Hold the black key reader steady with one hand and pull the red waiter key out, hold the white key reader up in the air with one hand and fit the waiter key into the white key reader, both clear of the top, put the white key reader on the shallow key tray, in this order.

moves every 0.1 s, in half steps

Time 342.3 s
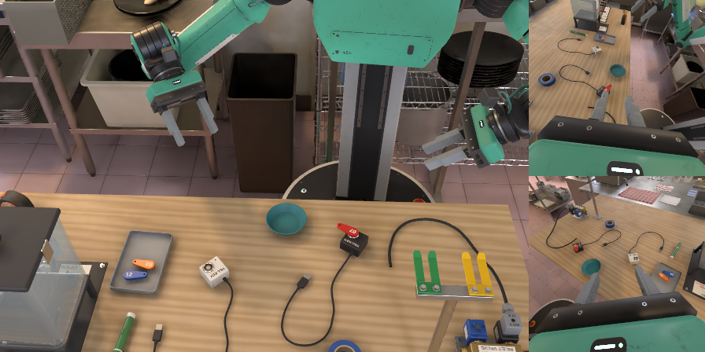C547 R460700460543559431419490442066e424729567 L565696439419558509511500599032e686704474

R586552469507486502500e511514457 L464548494497518490500
R588550470507486502500e517518452 L465546496497516490500
R589550469507488502500e524520448 L466546494495516491500
R589550469507488502500e530524446 L465546493495518491500
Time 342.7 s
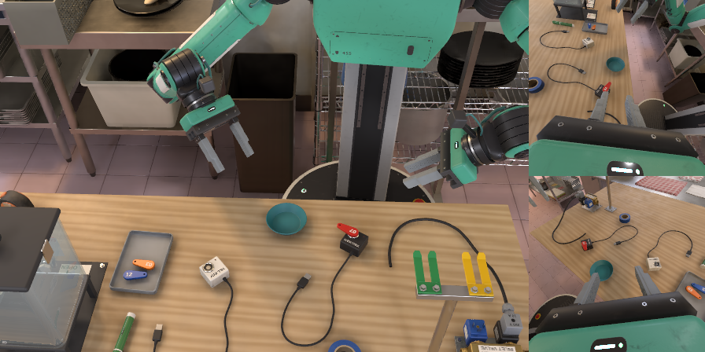C547 R479711453548563439425492434066e427733557 L557707438425564517524502597032e677708468

R589548472506488500500e536526446 L464548494497518490500
R589548472506488500500e538528446 L464548494497518490500
R589550472507490502500e543528445 L465546493497518490500
R588550470507490502500e547528444 L465544493497518490500
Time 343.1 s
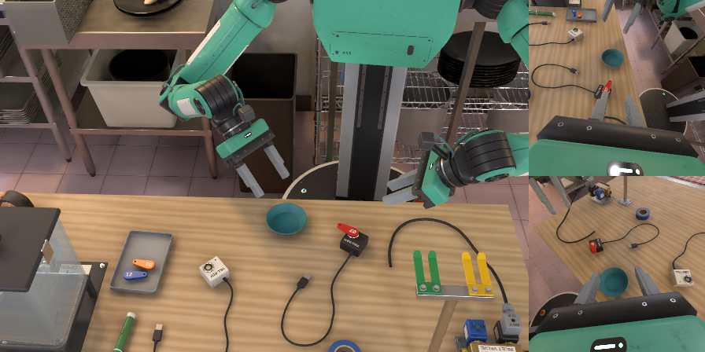C547 R498722446552566446431495428066e435738546 L549717436433570526538502593032e666710463

R589548472506488500500e550526447 L465546496497518490500
R589550472506488500500e551524449 L465548496497518490500
R588548470505490503500e555522451 L465546493495518491500
R580544474505490503500 L468542493495516491500
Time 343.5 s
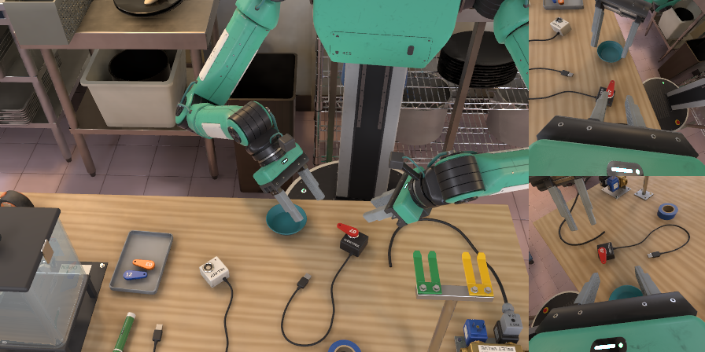C547 R517733440555569454438497422066e446744535 L542728434442575532550501587032e655711459

R571538479506492500500 L472536495497514490500
R557532483504494499500 L477530498496510493500
R544522487503494500500 L483522499496508495500
R529514491 L489514499497506497500
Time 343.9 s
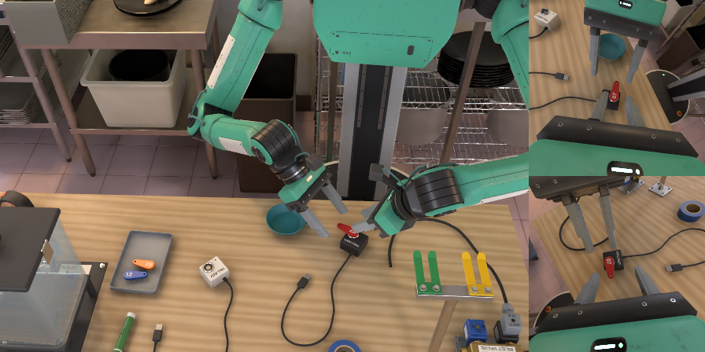C547 R527739436557571458441500419066e454746529 L537734433448578534556501583032e647711456

R517508496500498500500 L493506501
R507504499 L498502501500502500500
R504500502 L500500500
hold
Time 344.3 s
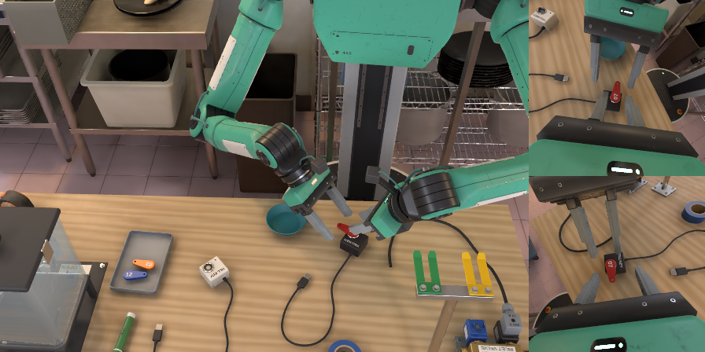C547 R530741435558571459442500418066e456746528 L536735433449579535558500582032e646711456

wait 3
R500498503
R500496503 L501496504
hold
hold
R501500502
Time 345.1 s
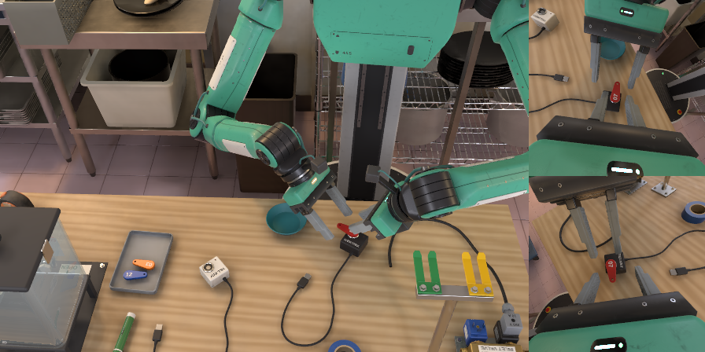C547 R530740435558571459442500419066e455746528 L536735433449579535558500582032e646711456

R506508500 L498506504
R512516498 L497514505
R515522496500498500500 L494520508
R516524494 L494522508
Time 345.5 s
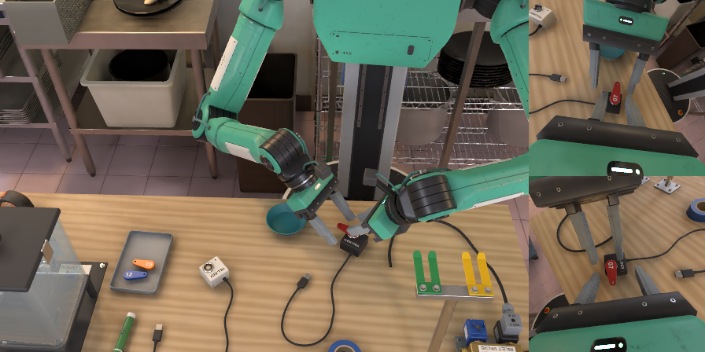C547 R532744434558571460443500418066e457747528 L535738434449579535558500582032e645712456

R516526494 L494522508
R515522496501500502500 L492520506
R510516497 L494514505
R506510498e512506498 L497508505
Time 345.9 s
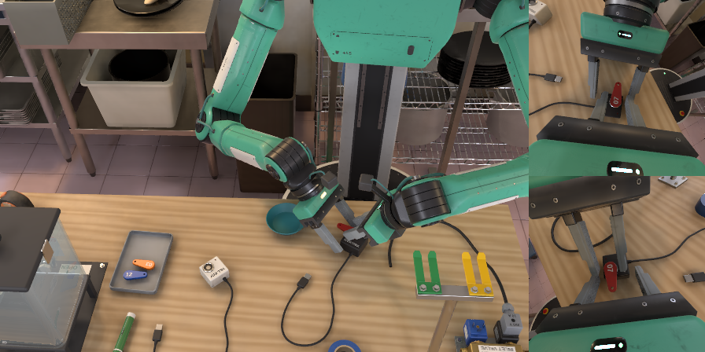C547 R534749433558571460443500418066e459748528 L534742435449579535558500582032e644714457

hold
hold
hold
R501498502500500500460
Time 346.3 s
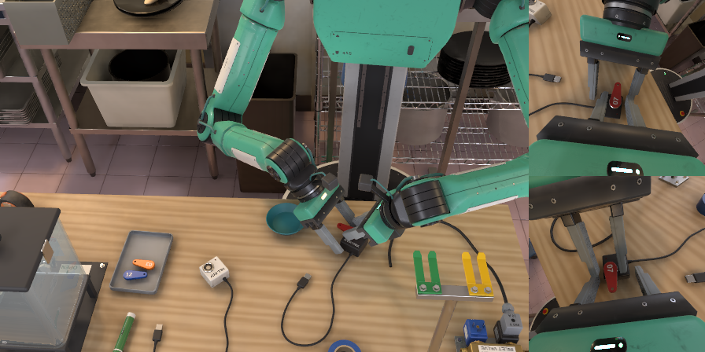C547 R535749433558571460443500418066e460749528 L534742435449579535558500582032e644715457

R501498502500500500460
R501498502500500500460
R500498503500500500460
R500498503500500500490
R500498503500500500490
R501498502500500500490
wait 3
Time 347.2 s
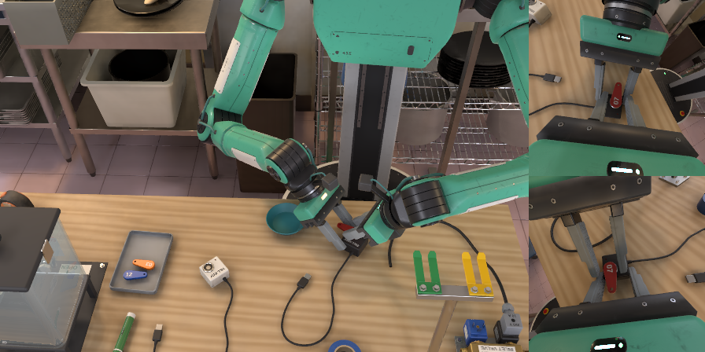C547 R535749433558571460443501418044e460749528 L534742435449579535558500582032e644715457

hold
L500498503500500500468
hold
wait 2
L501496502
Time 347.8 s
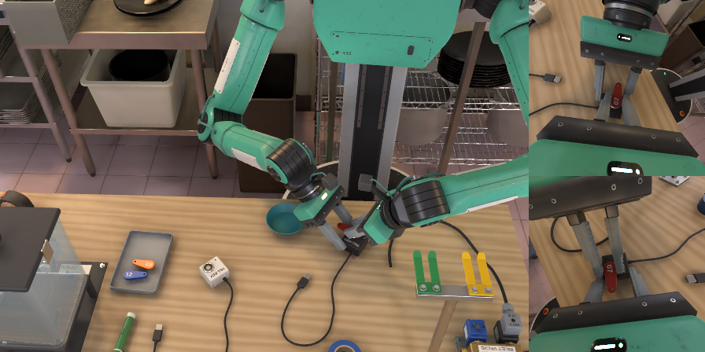C547 R535749433558571460443501418044e460749528 L534742435449579535558500582021e644715457

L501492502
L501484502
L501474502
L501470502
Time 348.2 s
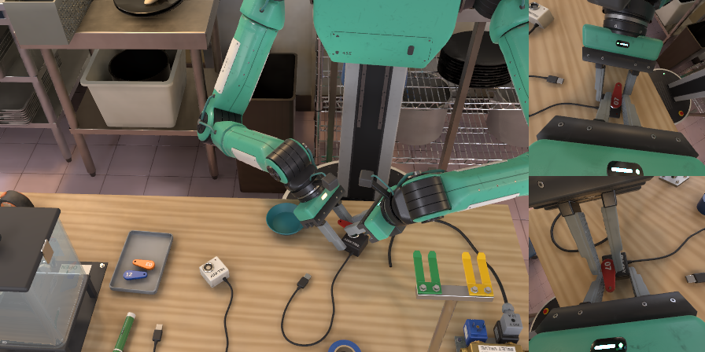C547 R535749433558571460443501418044e460749528 L534739435449579535558500582021e644714457

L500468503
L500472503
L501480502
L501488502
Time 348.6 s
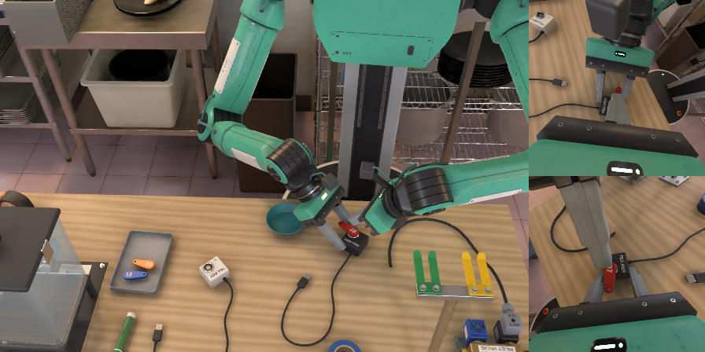C547 R535749433558571460443501418044e460749528 L534734435449579535558500582000e644711456

hold
hold
hold
L501498502500500500532
hold
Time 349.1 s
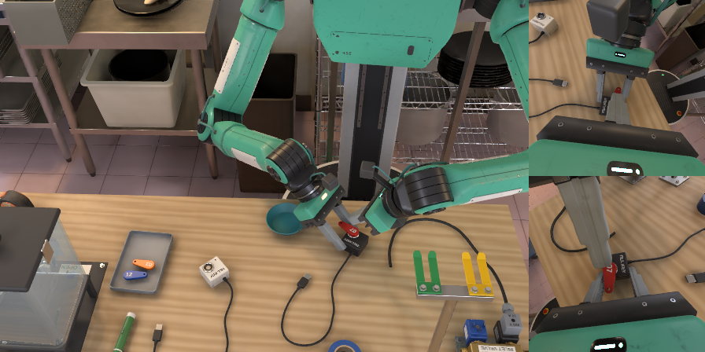C547 R535749433558571460443501418044e460749528 L534734435449579536558500582007e644711455

hold
hold
L500500503
L500508503500508500500
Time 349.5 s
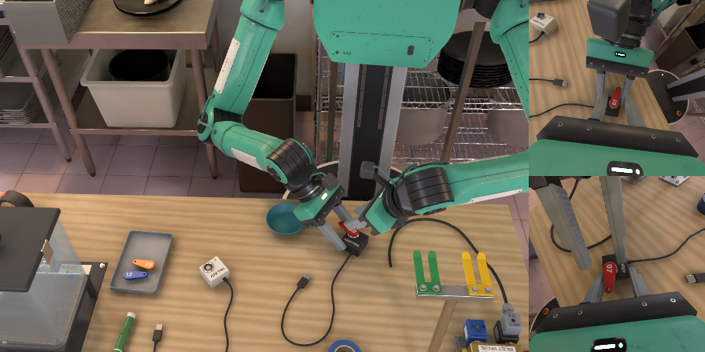C547 R535749433558571460443501418044e460749528 L534734435449579536558500582032e644711455

L501518504500514500500
L500524503500516500500
L501526504500516500500
L501524504500512500500
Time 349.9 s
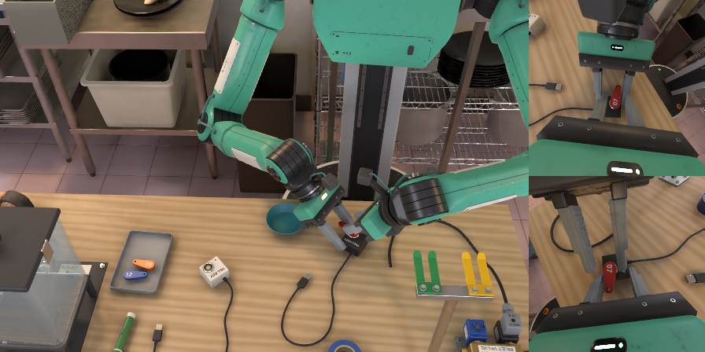C547 R535749433558571460443501418044e460749528 L534739435454579541566500575032e641712455

L500520503500508500500
L501514502
L501506502
L501502502
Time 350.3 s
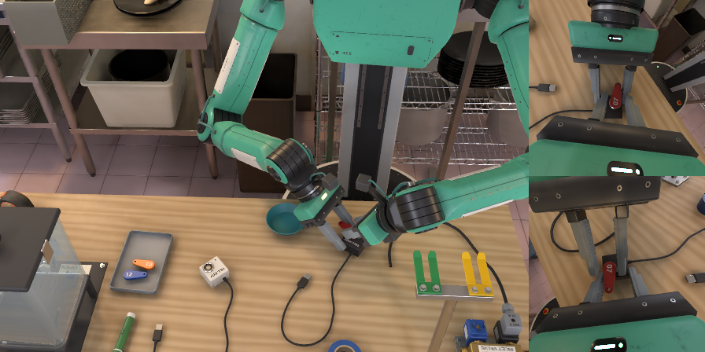C547 R535749433558571460443501418044e460749528 L534742435455578543569500572032e640713456

hold
hold
hold
L501498502498500501468
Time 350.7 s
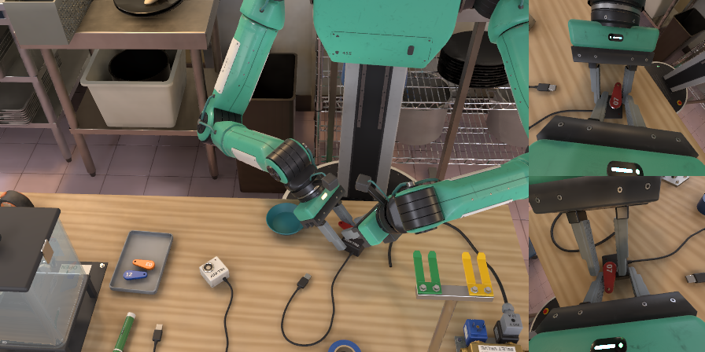C547 R535749433558571460443501418044e460749528 L534742435455579543569500572030e640713456

hold
hold
hold
L500496503
L500492503
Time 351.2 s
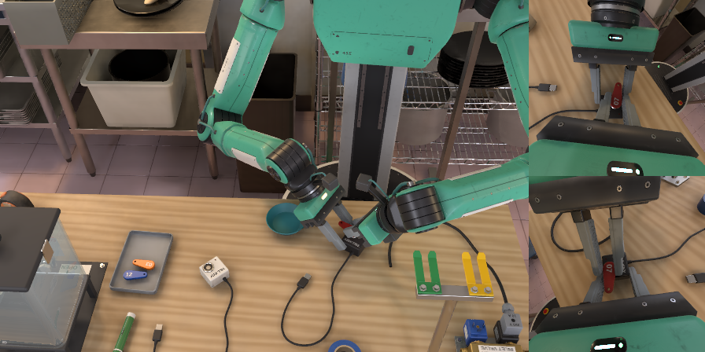C547 R535749433558571460443501418044e460749528 L534742435455579542569501572021e641713456

L501484502
L501474502
L501468502
L500468503
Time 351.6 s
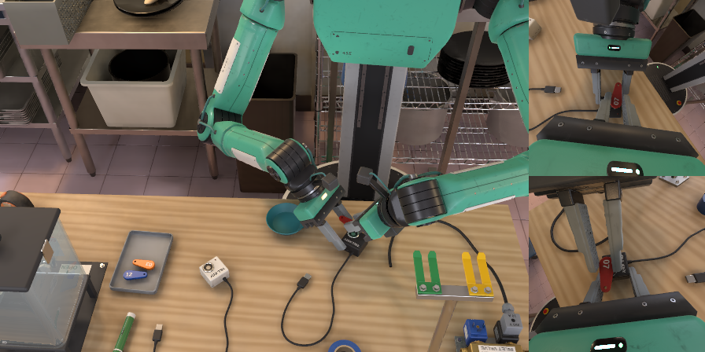C547 R535749433558571460443501418044e460749528 L534737435455579542569501572021e641711455

L500472503
L500480503
L501488502
L501494502
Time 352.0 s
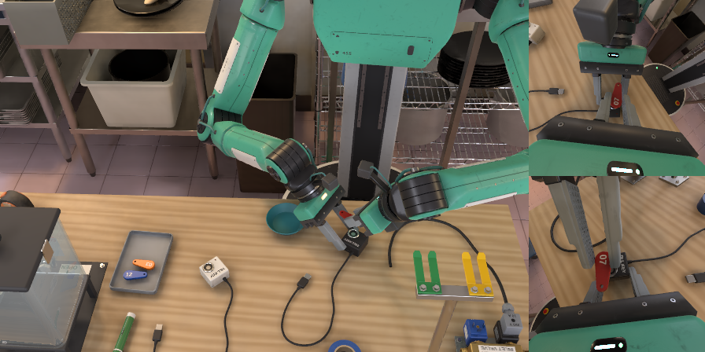C547 R535749433558571460443501418044e460749528 L534733435455579542569501572021e641710454

hold
hold
R501498502500500500522 L503490500
R500496503 L504484499
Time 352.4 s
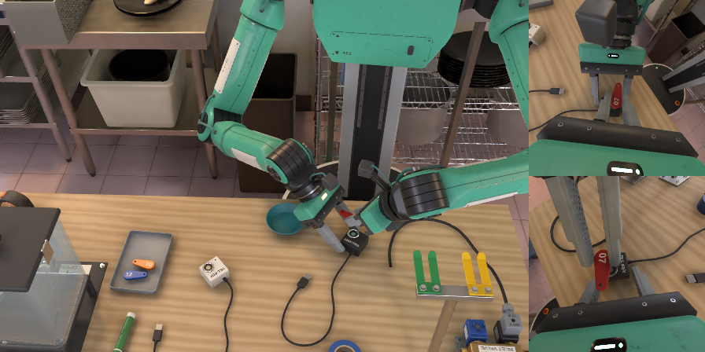C547 R535749433558571460443501418065e460749528 L534732435455579542569501572021e641709454

R495480507 L503486497499498498500
R485464510500502500500 L497492497500496500500
R474460509500508500500 L493494498500496500500
R465464506500514500500 L490496498500494500500
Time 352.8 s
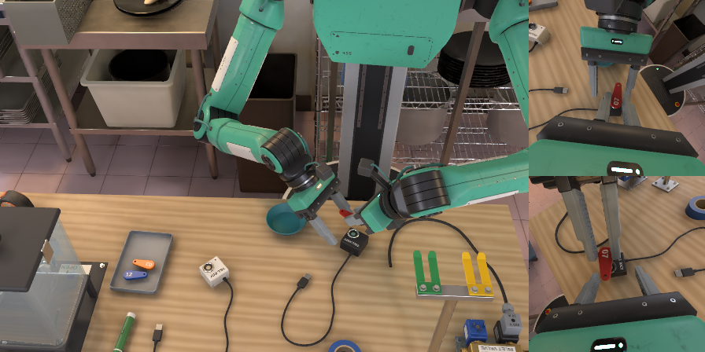C547 R531743434556571458440501420066e458747527 L534731434454579541567500574021e640708453

R455472499500524500500 L489494496500492500500
R448482494503530500500 L489494496500492500500
R444488493503534500500 L490494495500492500500
R441488490503536500500e499506514 L490496495500492500500
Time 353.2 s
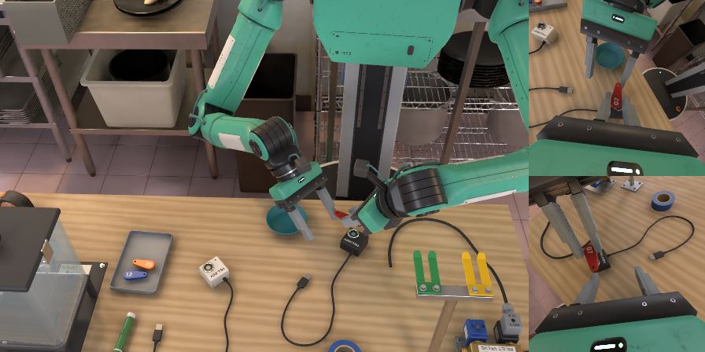C547 R519739433546572448423502436066e454747530 L531730433452579539563500578021e639708453

R441490490503538500500 L490494495500492500500
R443492491503538500500 L489494496500494500500
R441492492501538502500 L489494496500494500500
R440490491501538502500 L489496496500492500500
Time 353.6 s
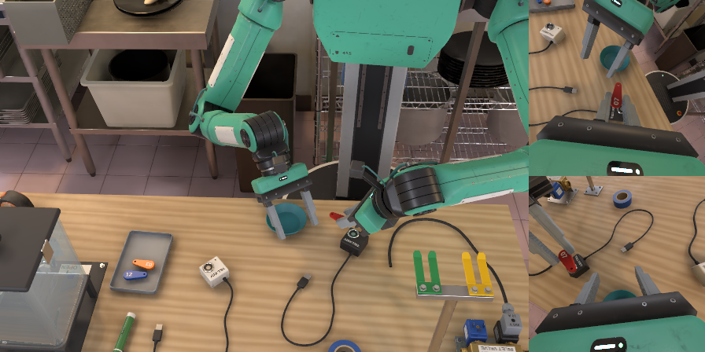C547 R506738431529573439409503460066e454748533 L529729431450579536559500581021e638708453

R440488491503538500500 L489494496500492500500
R443490491503538500500 L489494496500492500500
R444490493503538500500 L490494495498492501500
R444490493501536502500 L490496495498492501500
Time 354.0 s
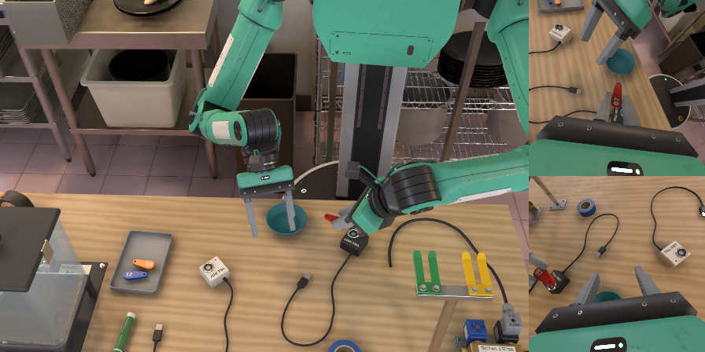C547 R494736428512575435401504487066e454748533 L526729430448579533554500584021e637707452

R449494493501536502500 L490496495500494500500
R457498492503538500500e503494485 L489494496500494500500
R465500490503538500500e492486478 L489494496500492500500
R470500489504538502500e482478473 L490494495500492500500
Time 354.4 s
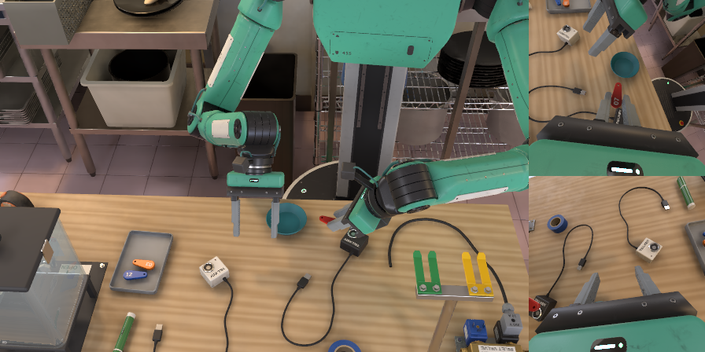C547 R485736426494576435401504514066e454747531 L524728429446579530549500587021e635707452

R474502488504538502500e470468471 L490494495500492500500
R475502489501536502500e454452468 L489494496500492500500
R474504491501536502500e447444466 L489496496500492500500
R474504491503536500500e456442464 L489494496500494500500
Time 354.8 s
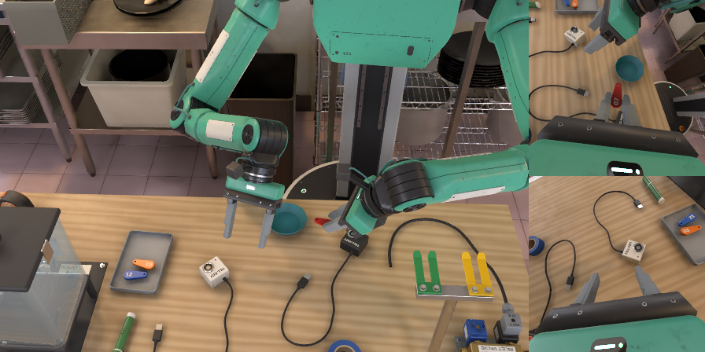C547 R479737423475577441409502541066e445738524 L521727427445579527544500590021e634707452

R474504491503538500500e470448462 L490494495500494500500
R477502491502538499500e483456462 L490494495498492501500
R477502491502538499500e492464462 L492496496498492501500
R478502493503536500500e497468463 L492494496500492500500
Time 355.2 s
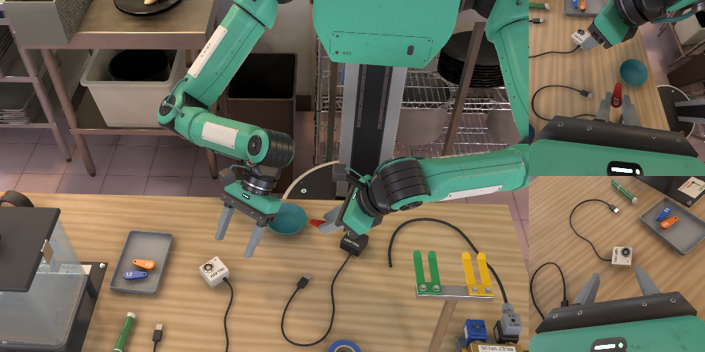C547 R473738421460578452424502565066e440728517 L519727426443579524539500592021e633706451

R479502494503532500500e500470466 L492494496500494500500
R483502496503528500500e499472472 L493494495500494500500
R487500498503522500500e501478476 L496496498
R493500498502516499500e500484482 L497498500500498500500
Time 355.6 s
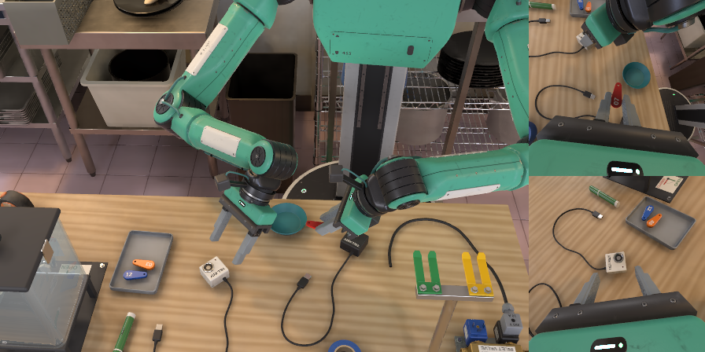C547 R469739420452579462437500578066e440722511 L517726425443579522536500593021e631706451

R494500500500510500500 L498498501500498500500
R497498500e496486493 L498496501
R501498502500502500500e496488493
hold
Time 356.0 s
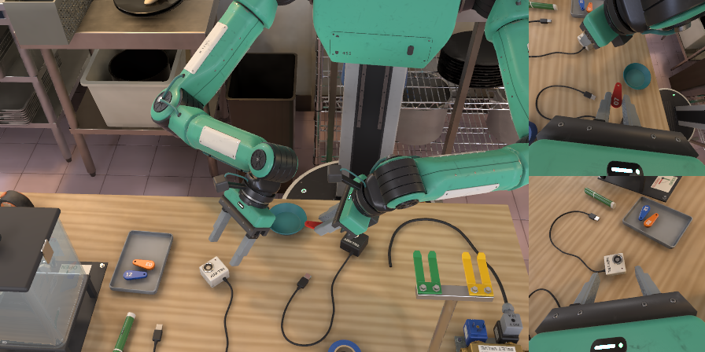C547 R469739419451579463440500580066e439720509 L517726425442579522535500594021e631706451

R501498502
hold
hold
R499506498
R496516495e494492500
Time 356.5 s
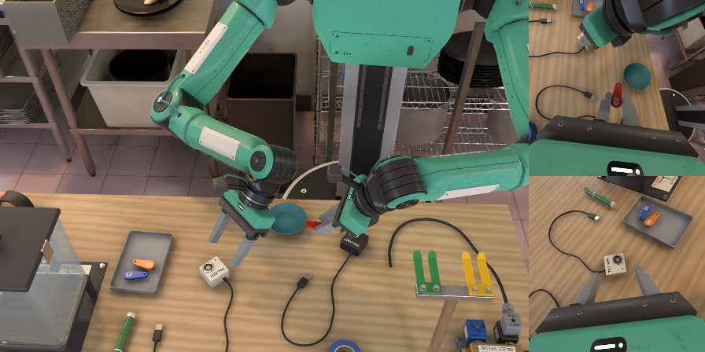C547 R469741419451579463440500580066e439720509 L517726425442579522535500594021e631706451

R494526492e487482498
R491526492e486478496
R492526494e492484496
R495522494500498500500e495486497
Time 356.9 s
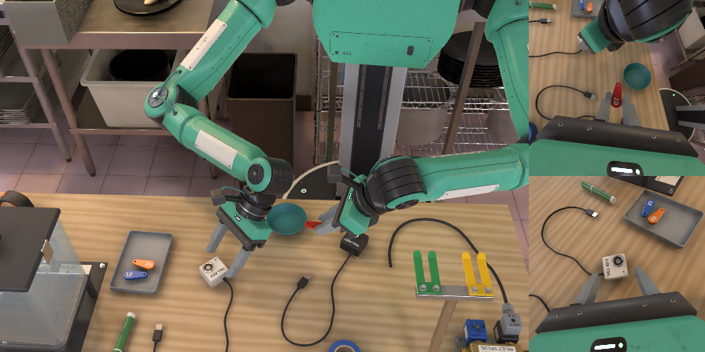C547 R467747417450579463440500580066e436716509 L517726425442579522535500594021e631706451

R496518495e496488495
R497510497e496490495
R500502500e499492493
hold
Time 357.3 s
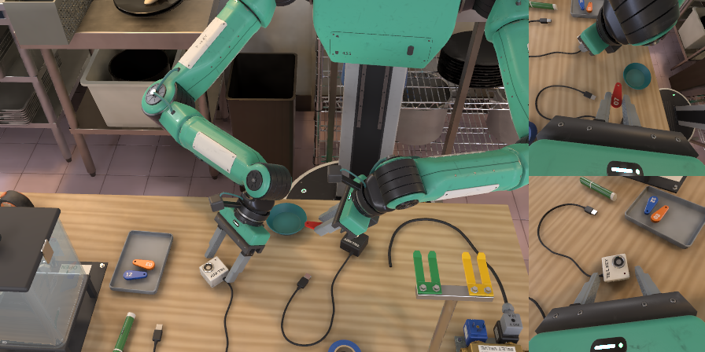C547 R466749416451579463440500580066e435714509 L517726425442579522535500594021e631706451

hold
R503498503500500500460
R501498502500500500460
R501498502500500500460
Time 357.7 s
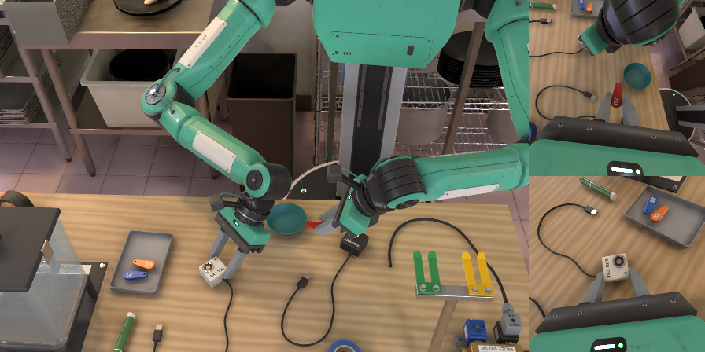C547 R466749416451579463440500580045e435713509 L517726425442579522535500594021e631706451

R501498502500500500460
R501498502500500500490
R501498502500500500490
R501498502500500500490
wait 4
R503480503e495482491 L494494505
R503460503e487460485 L485490507500498500500
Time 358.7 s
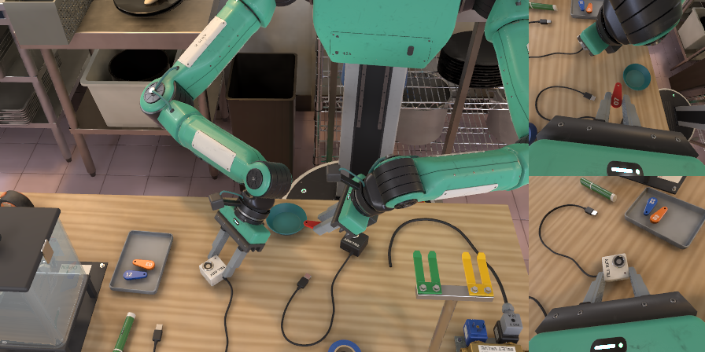C547 R466747416451579463440500580044e434712508 L515725425442579522535500594021e630706451

R504442507500496500500e479442484 L477486507
R507438515500492500500e471432491 L471486509500496500500
R515446530500484500500e467440504 L468482512
R519460544500476500500e466460521 L465480511500496503500
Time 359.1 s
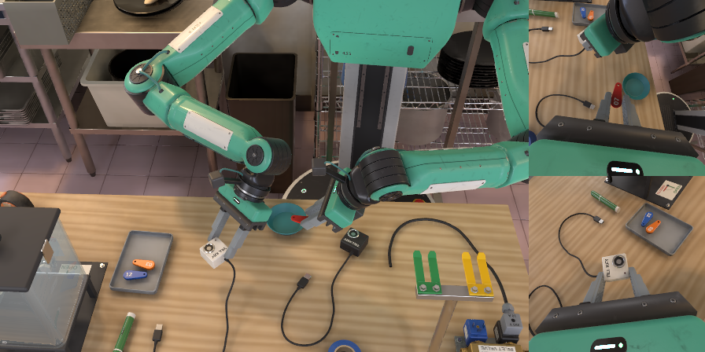C547 R468736421454579459433500574044e428699507 L509722427442579521533500594021e625704450

R527474556500470500500 L464480510
R530482563500466500500 L465482511500496500500
R532488565500462500500 L465482511500496500500
R530488563500462500500 L465480511
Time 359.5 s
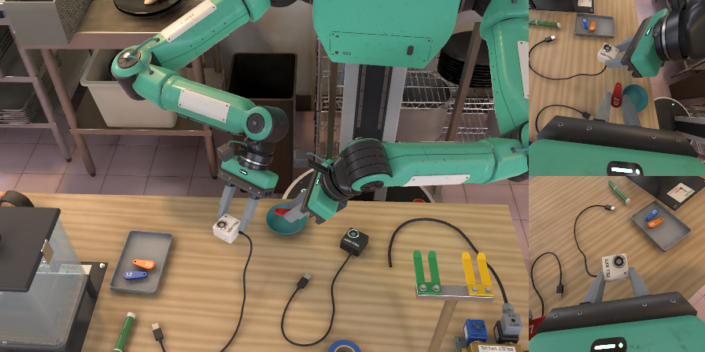C547 R474732434466579448416500555044e420696517 L501719429441578520531499595021e619702449

R531486555500462500500 L467482510500496500500
R529486544500462500500 L467484510500496500500
R526488528500464500500 L468486512500496503500
R523488515500464500500 L468486512500494503500
